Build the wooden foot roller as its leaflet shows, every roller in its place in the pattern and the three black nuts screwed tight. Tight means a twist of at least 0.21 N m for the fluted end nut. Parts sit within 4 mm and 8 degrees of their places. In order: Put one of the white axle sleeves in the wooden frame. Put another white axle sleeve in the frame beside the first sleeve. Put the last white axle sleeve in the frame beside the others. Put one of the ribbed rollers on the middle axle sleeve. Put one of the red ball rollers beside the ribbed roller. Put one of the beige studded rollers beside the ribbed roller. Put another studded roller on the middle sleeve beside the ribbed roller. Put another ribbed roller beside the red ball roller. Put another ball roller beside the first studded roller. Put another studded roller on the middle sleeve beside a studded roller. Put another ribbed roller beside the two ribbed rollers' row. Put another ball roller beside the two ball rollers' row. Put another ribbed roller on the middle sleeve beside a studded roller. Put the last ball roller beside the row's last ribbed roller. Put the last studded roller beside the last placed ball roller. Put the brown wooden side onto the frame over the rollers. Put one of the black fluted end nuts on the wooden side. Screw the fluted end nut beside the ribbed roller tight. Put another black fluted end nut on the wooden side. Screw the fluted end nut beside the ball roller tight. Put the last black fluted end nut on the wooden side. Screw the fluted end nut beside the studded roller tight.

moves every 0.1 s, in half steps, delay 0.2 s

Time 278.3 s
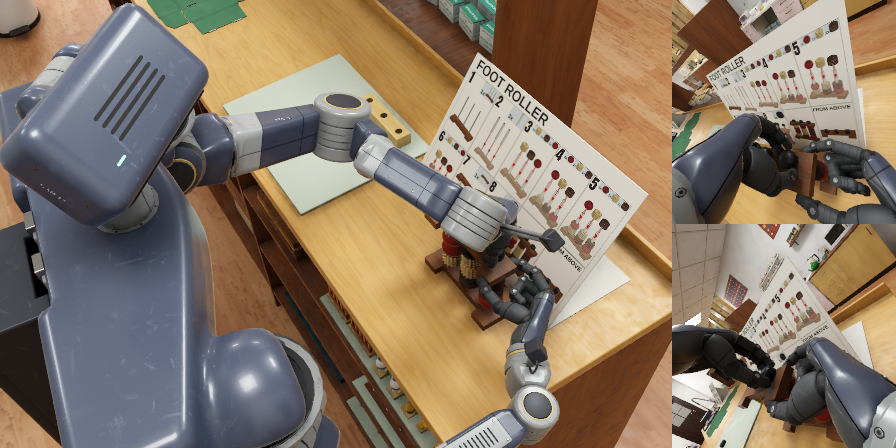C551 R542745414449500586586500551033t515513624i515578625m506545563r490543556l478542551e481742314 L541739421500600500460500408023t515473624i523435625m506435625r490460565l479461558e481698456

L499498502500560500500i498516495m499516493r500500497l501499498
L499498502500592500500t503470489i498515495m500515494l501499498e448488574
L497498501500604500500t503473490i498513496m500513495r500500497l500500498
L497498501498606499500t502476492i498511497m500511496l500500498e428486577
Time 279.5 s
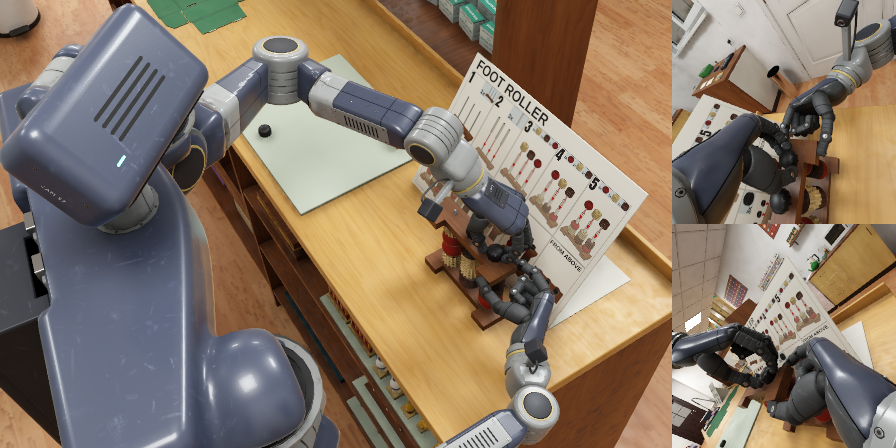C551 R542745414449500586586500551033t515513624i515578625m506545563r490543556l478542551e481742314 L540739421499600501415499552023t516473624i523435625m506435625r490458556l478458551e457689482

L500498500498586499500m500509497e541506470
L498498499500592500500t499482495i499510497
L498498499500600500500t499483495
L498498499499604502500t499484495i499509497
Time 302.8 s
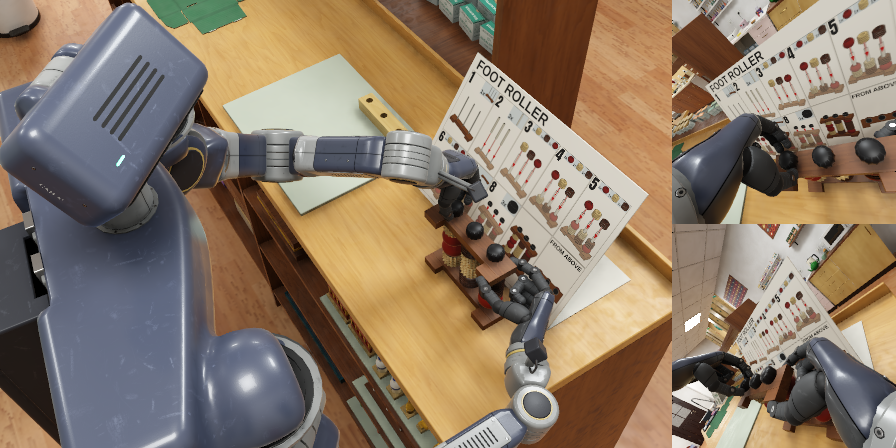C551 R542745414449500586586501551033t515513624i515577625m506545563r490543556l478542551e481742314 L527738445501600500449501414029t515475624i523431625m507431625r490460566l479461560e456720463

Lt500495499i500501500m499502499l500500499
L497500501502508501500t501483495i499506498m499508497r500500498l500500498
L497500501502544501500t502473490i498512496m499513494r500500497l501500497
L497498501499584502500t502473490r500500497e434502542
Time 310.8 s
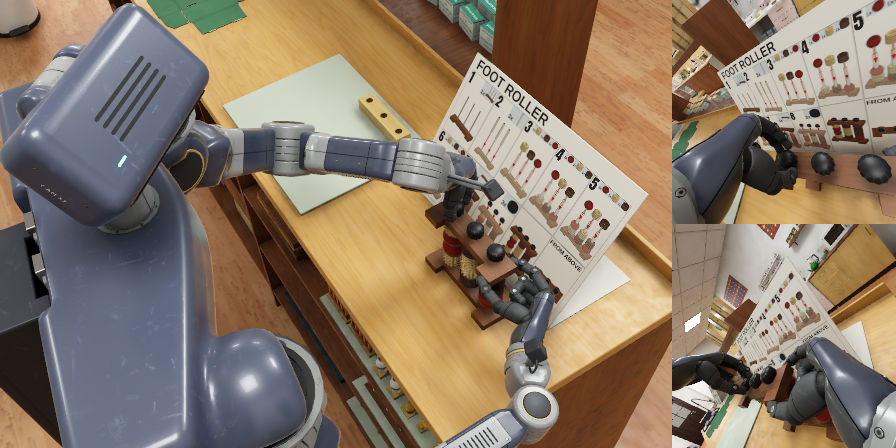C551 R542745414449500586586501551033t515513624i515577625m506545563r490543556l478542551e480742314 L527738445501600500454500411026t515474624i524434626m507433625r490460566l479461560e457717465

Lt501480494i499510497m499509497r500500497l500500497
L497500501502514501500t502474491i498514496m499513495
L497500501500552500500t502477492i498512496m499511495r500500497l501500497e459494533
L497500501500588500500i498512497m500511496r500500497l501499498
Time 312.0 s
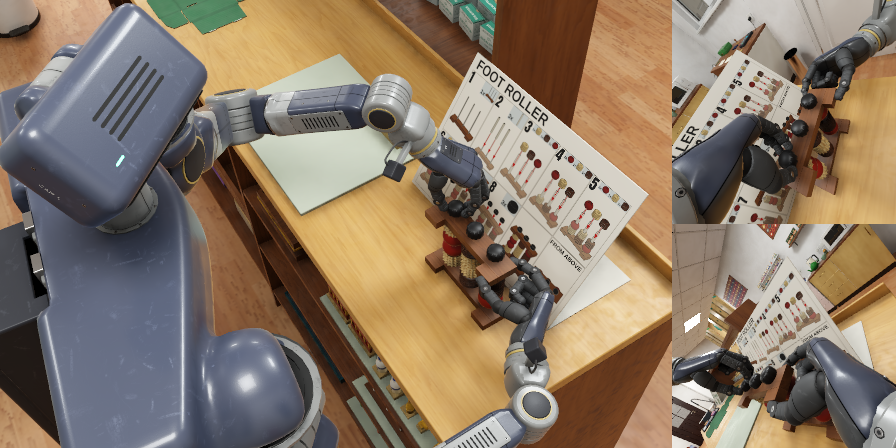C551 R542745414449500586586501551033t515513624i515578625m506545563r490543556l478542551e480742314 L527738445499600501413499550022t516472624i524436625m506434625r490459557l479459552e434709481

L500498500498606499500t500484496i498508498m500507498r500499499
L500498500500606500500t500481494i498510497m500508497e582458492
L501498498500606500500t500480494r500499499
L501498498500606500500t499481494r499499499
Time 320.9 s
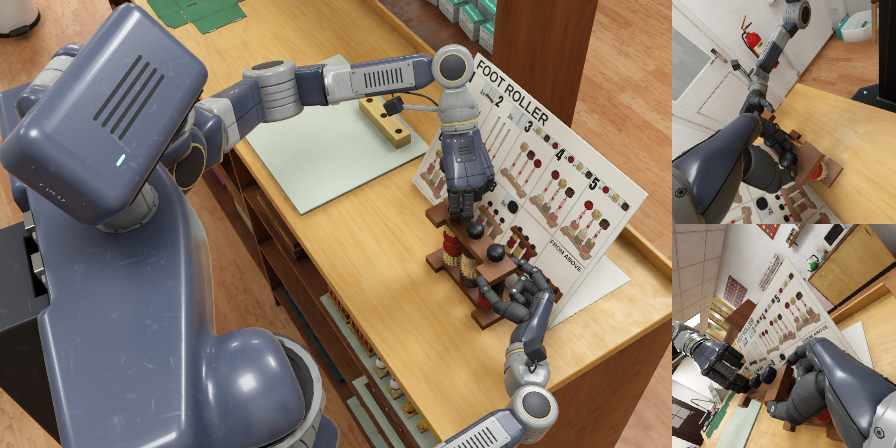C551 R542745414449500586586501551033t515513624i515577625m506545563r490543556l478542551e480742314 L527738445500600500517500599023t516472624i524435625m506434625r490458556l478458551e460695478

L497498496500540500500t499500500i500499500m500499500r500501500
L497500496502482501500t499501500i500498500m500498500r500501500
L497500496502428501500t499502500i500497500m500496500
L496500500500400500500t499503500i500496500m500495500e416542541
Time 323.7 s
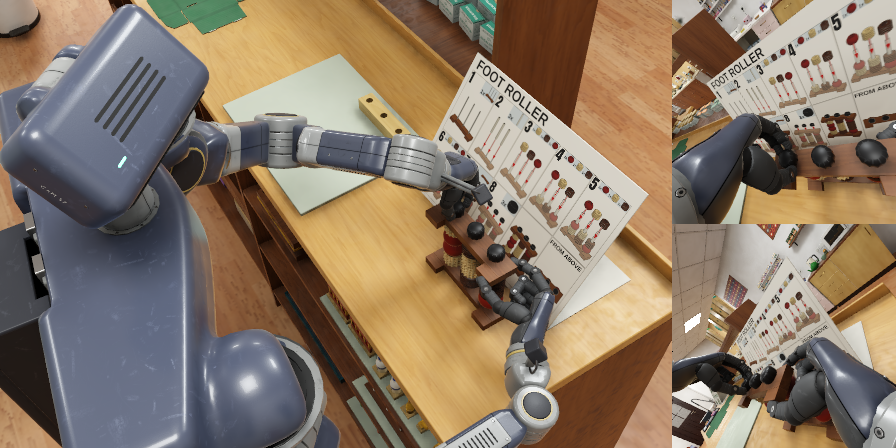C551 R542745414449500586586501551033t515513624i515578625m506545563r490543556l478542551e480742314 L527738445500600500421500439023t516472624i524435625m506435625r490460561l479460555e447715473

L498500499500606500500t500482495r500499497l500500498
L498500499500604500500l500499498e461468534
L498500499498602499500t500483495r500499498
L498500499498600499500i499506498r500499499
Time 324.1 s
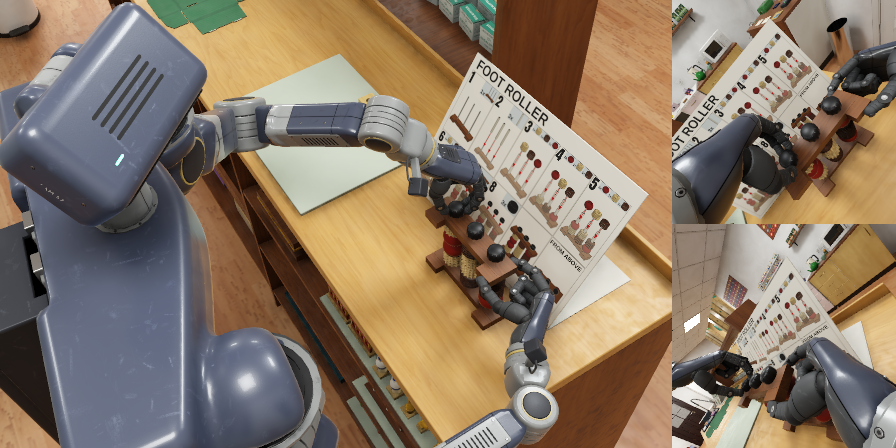C551 R542745414449500586586501551033t515513624i515578625m506545563r490543556l478542551e480742314 L527738445499600501400499504022t515472624i524435625m506435625r490460558l479460553e434710480

L498500499498600499500t500484495l500499499
L498500499499600502500
L498500499499602502500t500483495r499499499
L499498497500604500500t500482494i498507498m500510496
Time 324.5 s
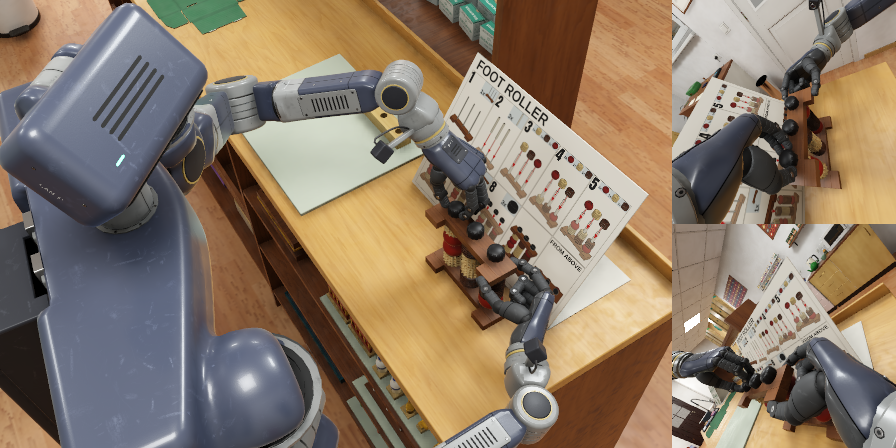C551 R542745414449500586586501551033t515513624i515577625m506545563r490543556l478542551e480742314 L527738445500600501436499577023t515472624i524435624m506435625r490458557l478458551e440704483

L499498497500606500500e594456478
L499498497500606500500
L499498497500604500500t500480494i499508498m500511496r500499499
L499498497500588500500t500489497i500505499m500506498r500499500e579458459
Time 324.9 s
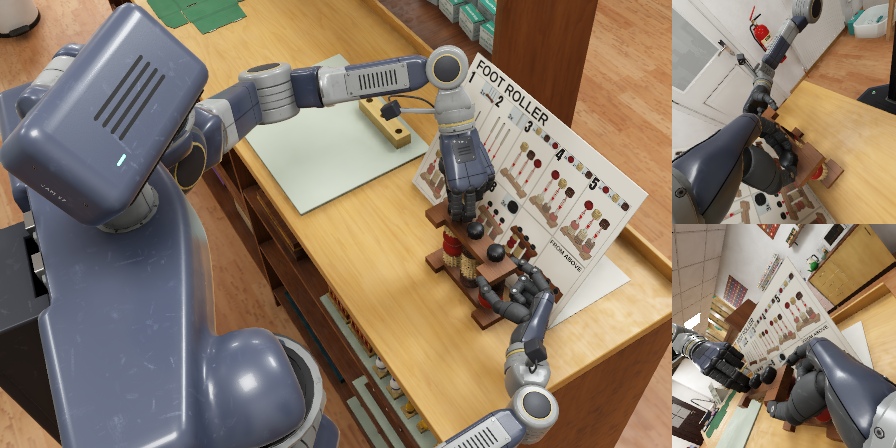C551 R542745414449500586586501551033t515513624i515577625m506545563r490543556l478542551e480742314 L527738445500600500500500600023t515472624i523435624m506435625r490458556l478458551e459696479

L497498496500556500500t500499500i500501500m500501500r500501500
L496500498503506499500t500501500i500499500m500499500r500501500
L498500499503446499500t499502500i499497500m500497500
L497500501502408501500t499503500i499496500m500496500e424536539
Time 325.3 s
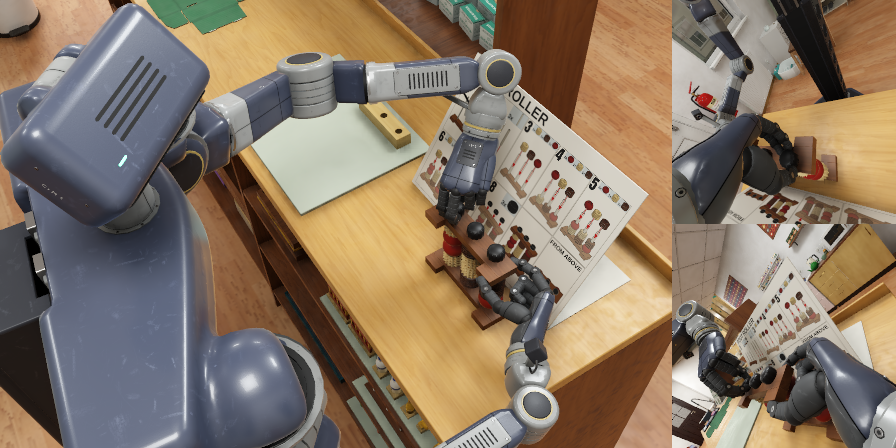C551 R542745414449500586586501551033t515513624i515577625m506545563r490543556l478542551e480742314 L527738445500600499550500587025t516474624i524434625m506435625r490458556l478458551e468691474

L496500500500394500500t500503500i500496500m500495500
L496500500500392500500t500503500m500495500r500500502l500501501e405542532
L498498499501392498500m500497500r500501504
L501500498501394498500i500499500m499496500l500501501
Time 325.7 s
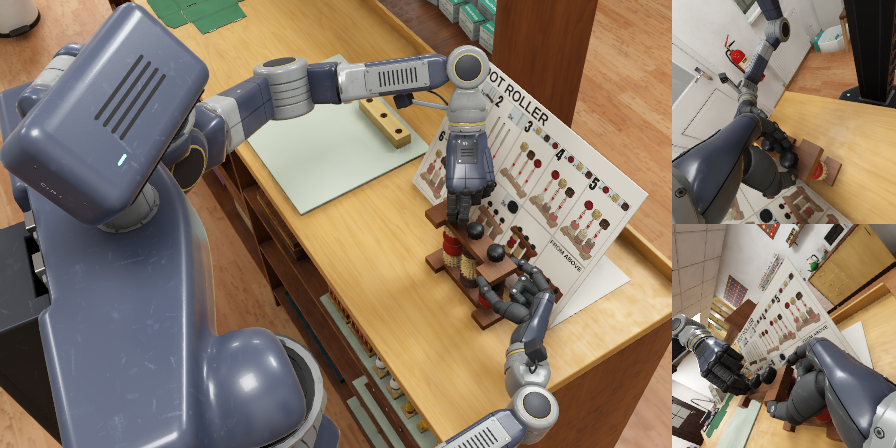C551 R542745414449500586586501551033t515513624i515578625m506545563r490543556l478542551e480742314 L527739445499600501485499599032t515477624i523430625m507430625r490458556l478458551e450699482

L499500497498396499500r500500503l500500501e431526506
L497500496498398499500m500499500r500500502l501502503e449540488
L497498496501398498500i500499500r500500502l501501505
L498498499501398498500t500501500r500500502
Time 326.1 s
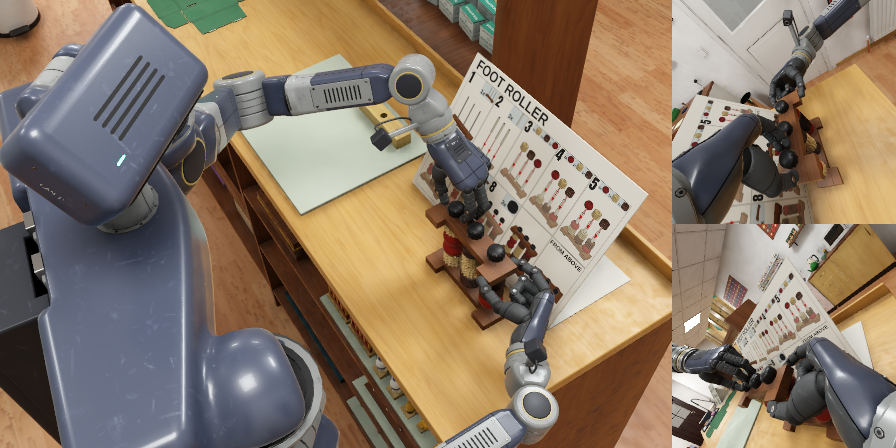C551 R542745414449500586586501551033t515513624i515578625m506545563r490543556l478542551e480742314 L527739445499600501414499551036t515478624i524429625m506427625r490459561l478460553e435707482

L498498499500398500500r500500502l500500502
L499500497500398500500r500500502l500500502
L499500497500396500500r500500502
L498500499502394501500t500495500i500503500m500505500r500501503l501500502e584506464
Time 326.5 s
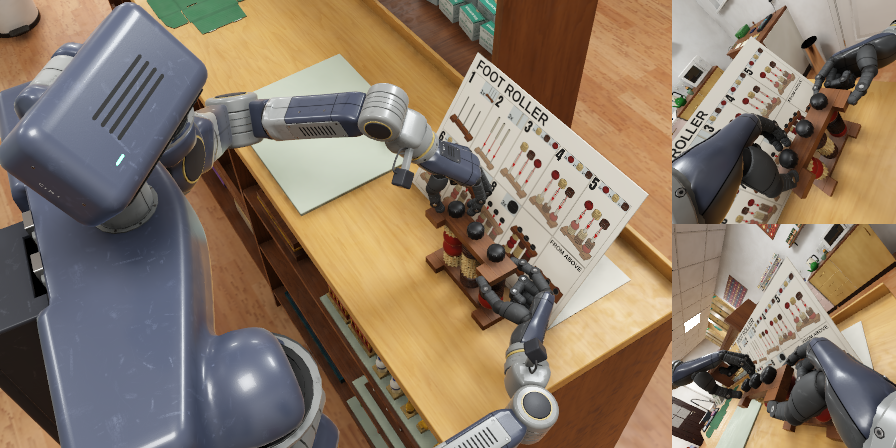C551 R542745414449500586586501551033t515513624i515578625m506545563r490543556l478542551e480742314 L527738445500600500402500478037t515479624i524428625m506427625r490459563l478461557e437714477

L497500501501392503500i500508500e594494460
L497500501502402501500i500503500m500505500
L496500498502440501500t500496500i500503500m500505500
Lt501500500i500499500m500499500
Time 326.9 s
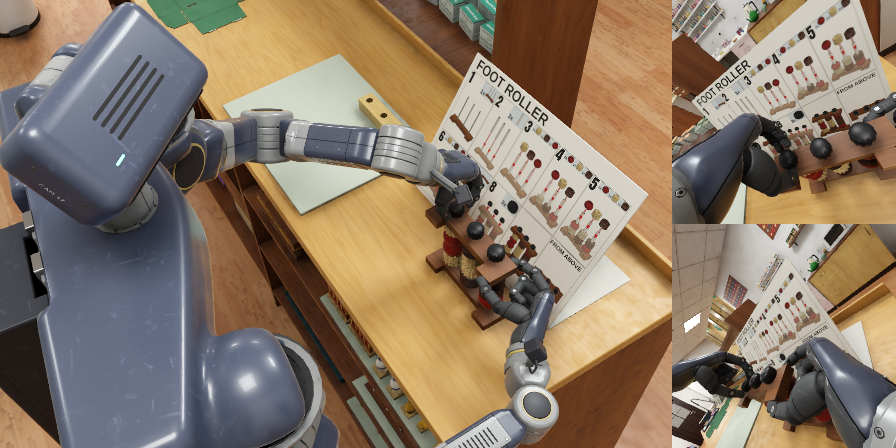C551 R542745414449500586586501551033t515513624i515578625m506545563r490543556l478542551e480742314 L527738445501600499445500416028t515475624i524433625m506432625r490460566l479461559e454715468

Lt501489497i499505499m500505498r500499499l500500499
L496500500501500503500t502476492i499512497m499511495r500500497l500500498
Lt503471489i498515496m499514494l500500497
L497498501502510501500t503472489r500500497
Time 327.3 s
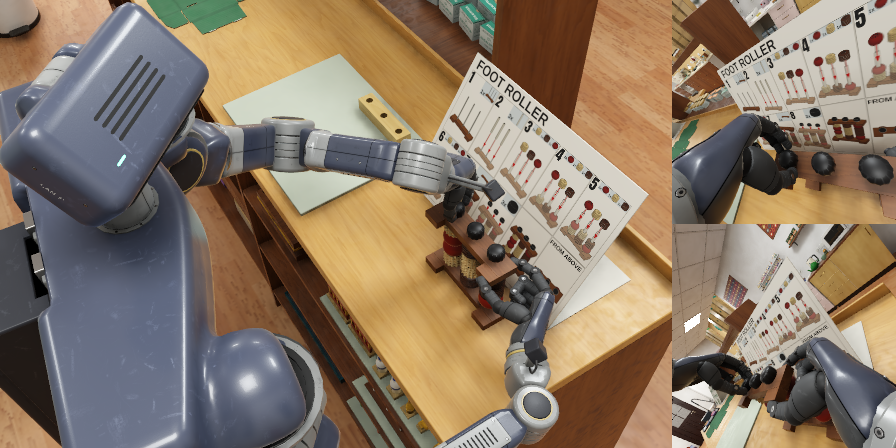C551 R542745414449500586586501551033t515513624i515578625m506545563r490543556l478542551e480742314 L527738445501600500453500412024t515473624i523434625m506433625r490460566l479461559e457715466

L497498501500548500500t503471489i498515495m500514495r500500497l501499498e463494530
L497498501499586502500t502472489m500513495r500500497l501499498
L497498501500602500500r500500497l501499498e416490550
L497500501500604500500t502475491i498513496m500511496r500500497l500500498
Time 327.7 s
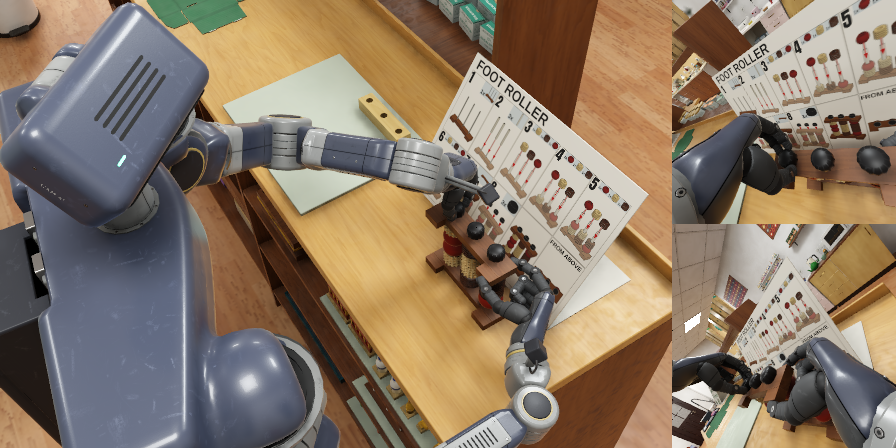C551 R542745414449500586586501551033t515513624i515578625m506545563r490543556l478542551e480742314 L527739445500600500434500425022t516471624i524435625m506435624r490460562l479460556e449715472

L498500499500604500500t501478493i498511497m500510497l500500498
L498498499498606499500t501480494i498510497m500509497r500499498l500500498
L498500499498604499500t500482495i498509498m500508497r500499498l500499498
L498500499498600499500t500485496i498508498m500507498
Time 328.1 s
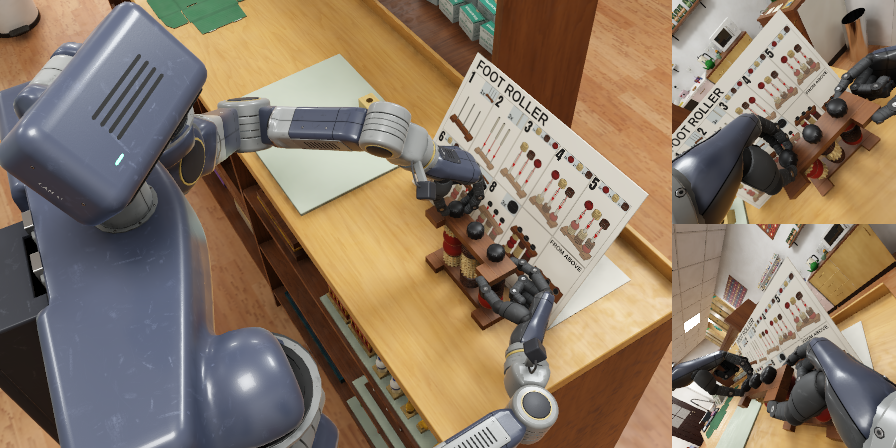C551 R542745414449500586586501551033t515513624i515578625m506545563r490543556l478542551e480742314 L527739445499600501400499504022t516472624i524435625m506434625r490460558l479460553e435711480

L498500499497600501500t500486496i499507498m500506498r499499499
L498500499497600501500l500499499
L499500497500602500500r500499499
L499500497500604500500t500484496i498508498m500507498r500498499e579464493
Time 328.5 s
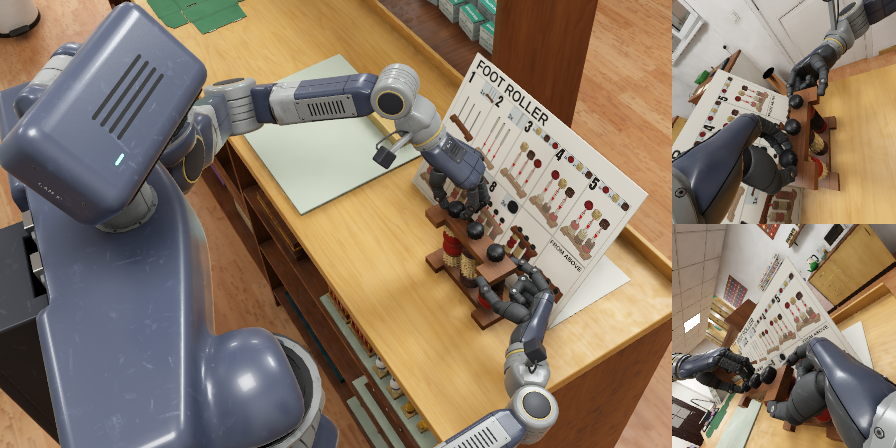C551 R542745414449500586586501551033t515513624i515577625m506545563r490543556l478542551e480742314 L527739445500600501429499570023t515472624i524435625m506434625r490459557l478459551e438705483

L499498497500606500500t501482495i498509498m500508497
L499498497500606500500
L499500497499606502500i499509497e598452462
L499500497499600502500t500486496i499507498m500506498
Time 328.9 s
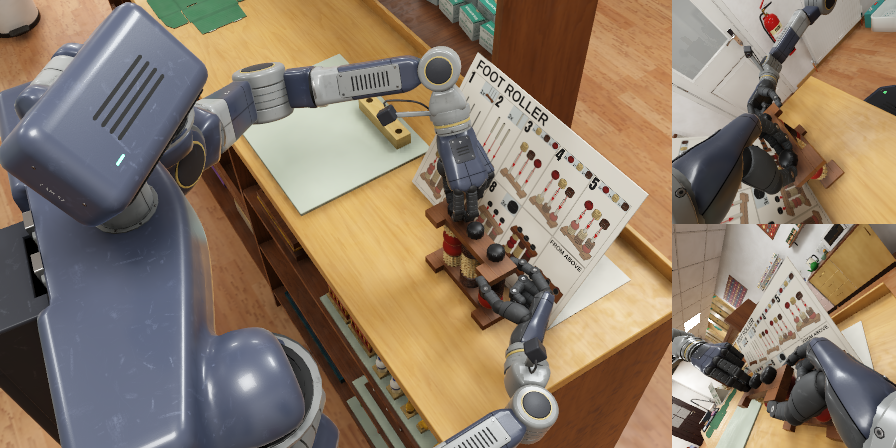C551 R542745414449500586586501551033t515513624i515577625m506545563r490543556l478542551e480742314 L527739445500600501490499599023t515472624i523435625m506434625r490457556l478458551e456697480

L499498497500572500500t500495499i500502500m500502500
L497498496500534500500t500501500i500499500m500499500
L497500496502476501500t499502500i500498500m500498500
L496502498502424501500t499503500i499497500m500496500e440526535
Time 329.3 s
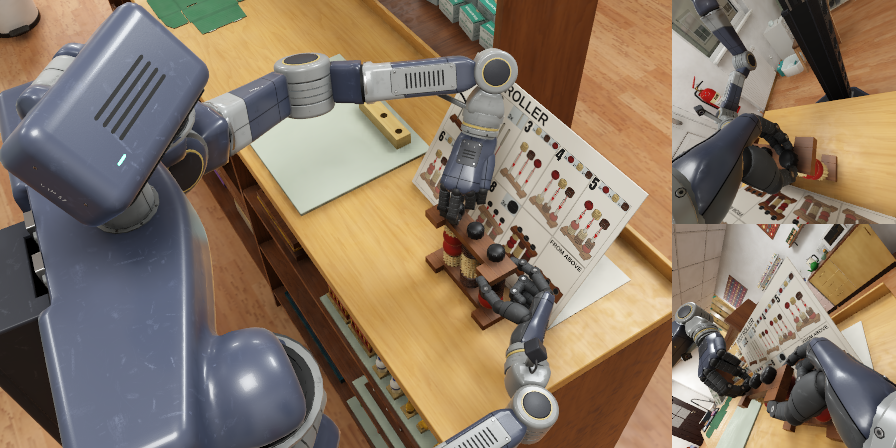C551 R542745414449500586586501551033t515513624i515577625m506545563r490543556l478542551e480742314 L527738445500600500549500587024t516473624i524434625m506434625r490457556l478458551e469690473

L496500500500398500500t499503500i499496500m500495500
L496498500500392500500t500504500i500495500m500496500r500501502l500501501
L498498499501392498500m500497500r500502506l501502505e408540527
L501500498501392498500t500502500r500501504l500502504
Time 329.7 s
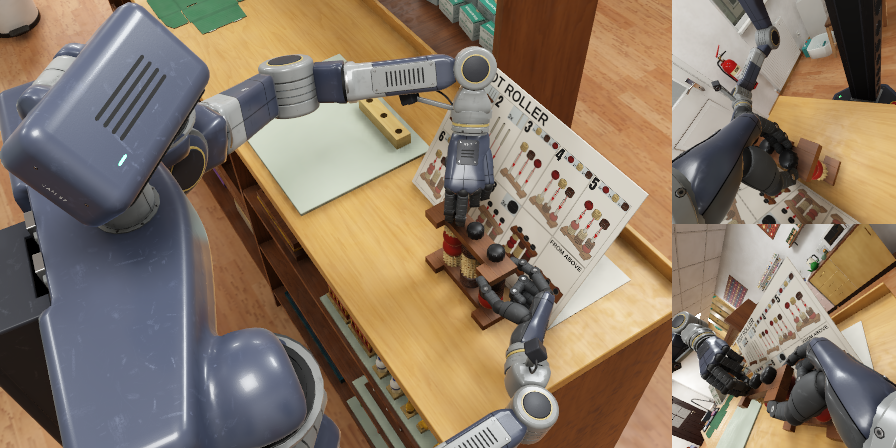C551 R542745414449500586586501551033t515513624i515578625m506545563r490543556l478542551e480742314 L527739445499600501485499599033t515477624i523430625m507430625r490457556l478458551e452698481

L499500497498394499500m499496501r500503504l501501506
L497500496498398499500r500502504l500501504e442540493
L497498496500400500500l501501504e463542484
L499498497500402500500l500500502
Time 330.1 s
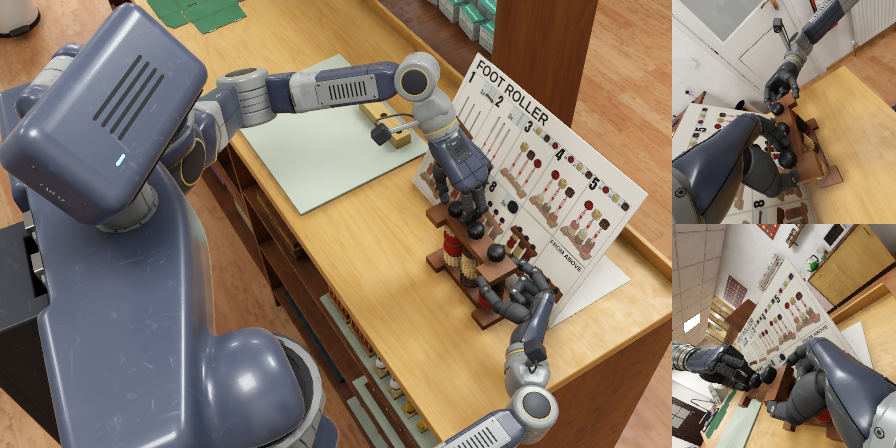C551 R542745414449500586586501551033t515513624i515577625m506545563r490543556l478542551e480742314 L527739445500600500425499566037t515479624i524428625m506427625r490460562l479460557e436706483

L498498499501402498500m501501500r500499502
L498500499500400500500
L499500497500396500500
L498500499502394501500e574512465
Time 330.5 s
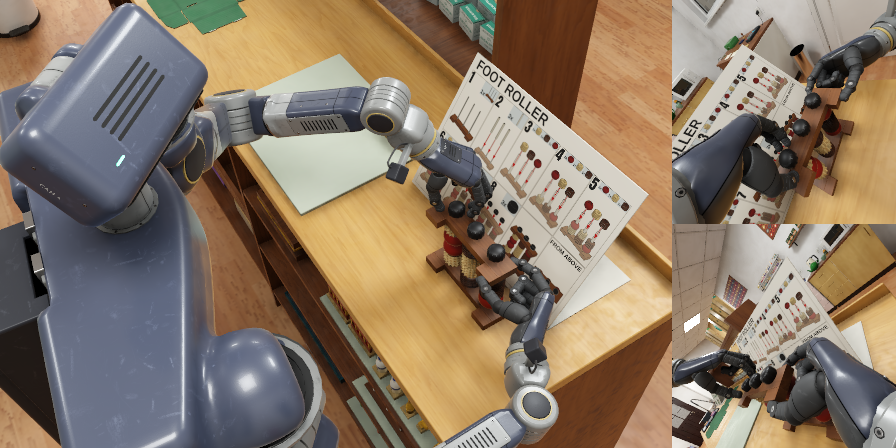C551 R542745414449500586586501551033t515513624i515578625m506545563r490543556l478542551e480742314 L527739445500600500400500499037t515479624i524428625m506427625r490460565l478461559e435713478

L498500499502394501500t500492500i500508500m500509500e590496465
L498500499502392501500t500488500i500512500m500512500
L498500499502416501500t500488500i500511500m500511500e579496456
L496500498503458504500t501492498i499502499m499503498
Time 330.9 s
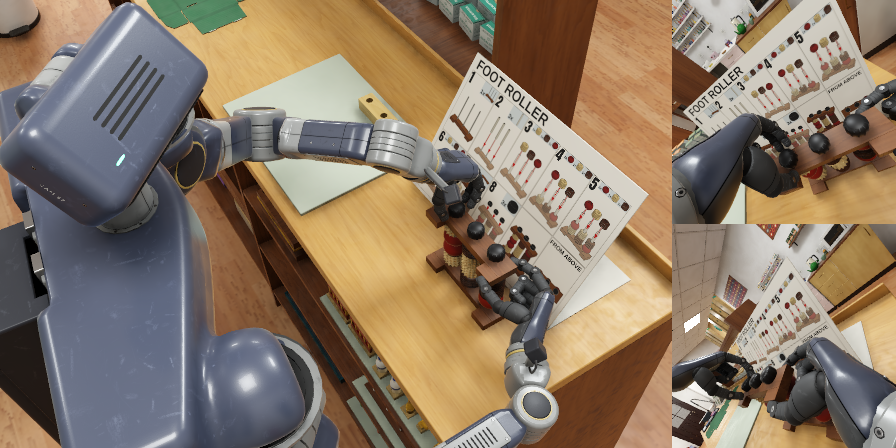C551 R542745414449500586586501551033t515513624i515577625m506545563r490543556l478542551e480742314 L527738445502600499438501421025t515474625i524434626m507434626r490460566l478461559e452715470

Lt504478492i498507496m499510494r500500497l501500498
Lt506467485i498513494m499515491
Lt505468486i498515494m499516492r500500497l501500497
Lt504468486r500500497
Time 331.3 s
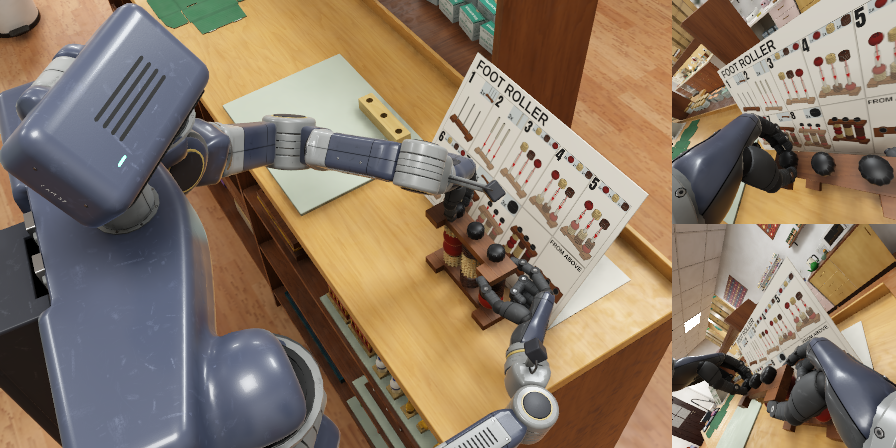C551 R542745414449500586586501551033t515513624i515578625m506545563r490543556l478542551e480742314 L527739445500600500454501411022t515471624i524435625m506434625r490460563l479461558e457715467

Lt504468486i497515495m499516493l500500498
Lr500500497l500500498
Ll500500498
L496498503r500499497l500499498
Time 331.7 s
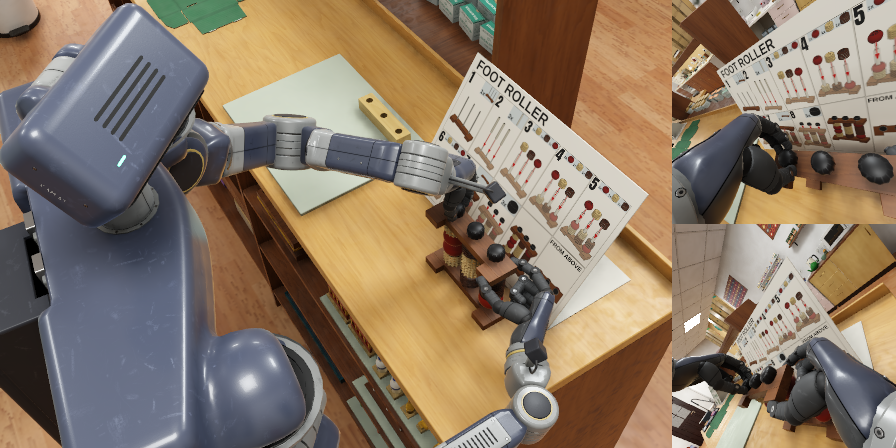C551 R542745414449500586586501551033t515513624i515578625m506545563r490543556l478542551e480742314 L527739445500600501453501412021t515471624i523435625m506435625r490460561l479461556e457715467

hold
Lr500499498l500499498
L497498501500506500500
L499498502500542500500
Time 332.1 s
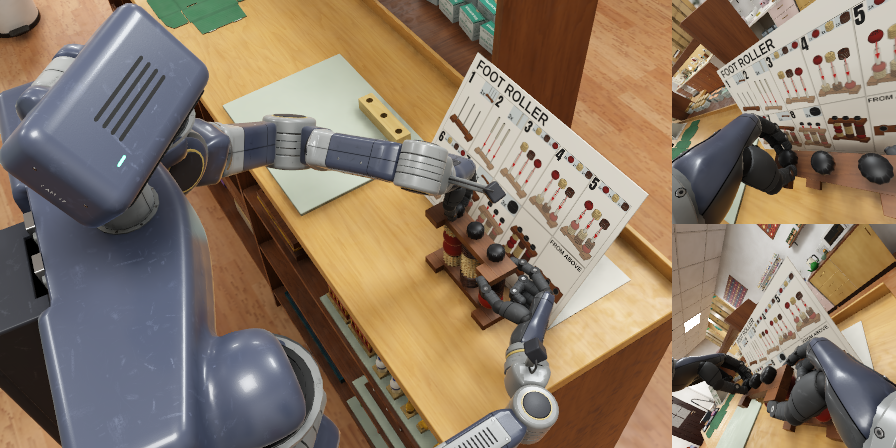C551 R542745414449500586586501551033t515513624i515578625m506545563r490543556l478542551e480742314 L527739445500600501453500412021t516471624i523435625m506435625r490459557l478459552e457715467

L499498502500578500500t503468486r499499499l500499499e433496543
L497498501500596500500
L496498500500600500500e421486546
L498498499498600499500t501468486i499516494r500498499
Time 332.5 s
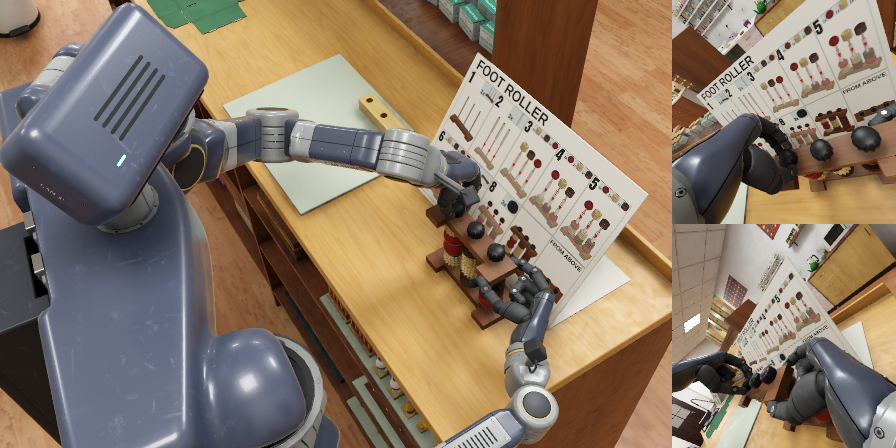C551 R542745414449500586586501551033t515513624i515578625m506545563r490543556l478542551e480742314 L527739445499600501413500451021t517471624i523434625m506435625r490458556l478458551e446714474

L498498499498598499500
L498496499498588499500
L498496499498576499500
L499496497498572499500e499474515
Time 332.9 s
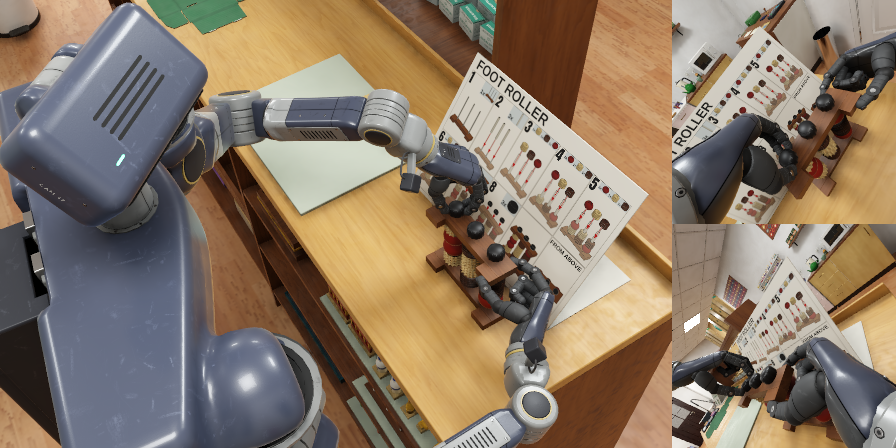C551 R542745414449500586586501551033t515513624i515577625m506545563r490543556l478542551e480742314 L527739445499600500402499517021t516471624i524435625m506435625r490457556l478458551e434710481

L499496497501570498500
L499496497501570498500
L499496497500570500500
L499496497500570500500
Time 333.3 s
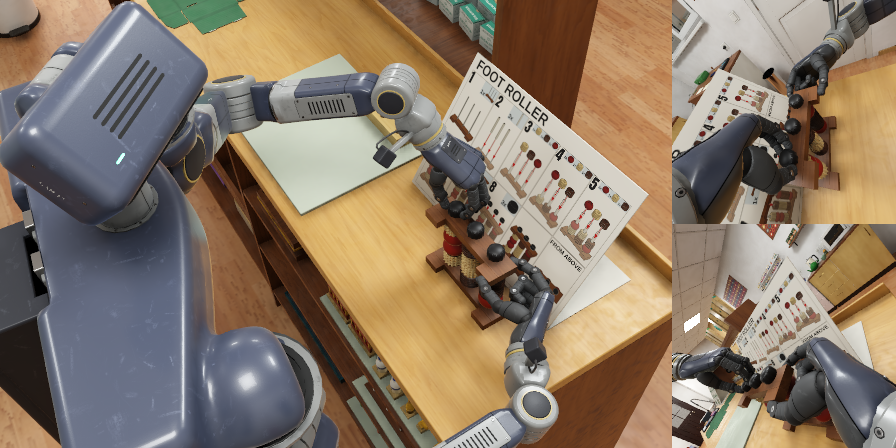C551 R542745414449500586586501551033t515513624i515577625m506545563r490543556l478542551e480742314 L527739445500600501424499564021t517471624i524435625m506435625r490457556l478458551e435705483

L497496496498566499500
L497496496498542499500t498468486e532484499
hold
hold
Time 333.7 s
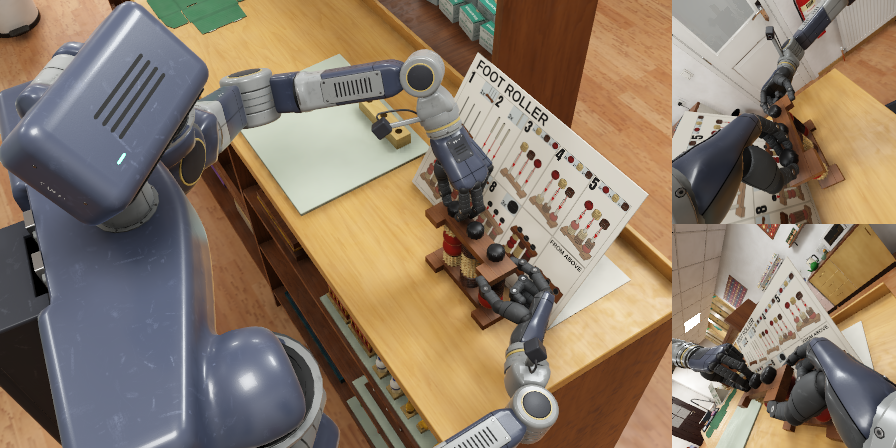C551 R542745414449500586586501551033t515513624i515577625m506545563r490543556l478542551e480742314 L527739445500600500452500588020t520471624i524435625m505436625r490457556l478458551e443702483

hold
Lt495468486
hold
L497496496500506500500
L497498496500522500500t494468486i497516495
